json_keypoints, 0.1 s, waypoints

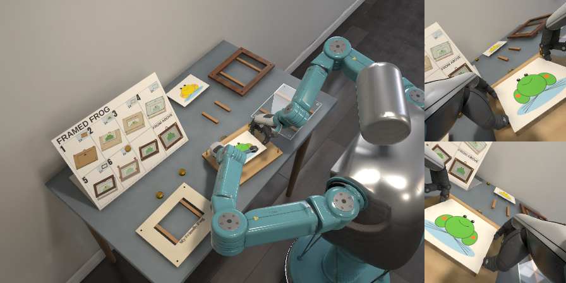R 498 23 34, 4 19 -98, 98 -21 0, 29, tips 13 17 124, 15 78 125, 6 44 72. L 533 192 34, -4 -19 -98, -98 20 0, 29, tips 15 -16 124, 15 -77 125, 6 -43 74. Base. Camera 40 830 1234, 39 -46 -80, -77 -64 -1
{"right": {"points": [493.4, 0.0, 151.5, 474.1, 28.1, 33.9, 521.5, 17.8, 33.7], "thumb": [12.6, 17.1, 123.9], "index": [14.6, 77.7, 125.0], "middle": [6.2, 43.6, 72.3]}, "left": {"points": [537.6, 214.6, 151.9, 509.1, 196.5, 34.2, 557.3, 186.8, 34.3], "thumb": [15.4, -16.1, 124.0], "index": [15.4, -77.2, 125.2], "middle": [6.3, -43.4, 74.4]}, "base": [0.0, 0.0, 0.000]}

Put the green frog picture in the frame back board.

{"right": {"points": [494.0, 2.1, 150.6, 474.6, 30.7, 33.2, 522.5, 20.5, 33.0], "thumb": [15.8, 17.3, 123.6], "index": [15.6, 77.0, 125.2], "middle": [6.2, 43.6, 72.1]}, "left": {"points": [537.0, 213.1, 150.1, 510.0, 193.7, 32.4, 556.6, 185.0, 32.7], "thumb": [20.4, -17.9, 125.0], "index": [15.2, -77.2, 125.4], "middle": [6.2, -43.2, 74.5]}, "base": [-0.1, -0.2, 0.000]}
